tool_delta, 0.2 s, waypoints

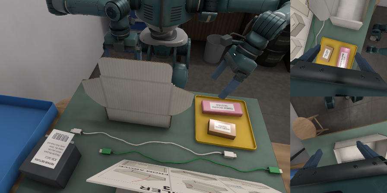R -89 446 589, 0 100 0, 99 0 -17, 110. L 240 426 440, -42 90 -15, 11 21 97, 110. Base. Camera 585, -1 74 67, 100 1 0

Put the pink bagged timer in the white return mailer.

R500500500 L476507484493485499500
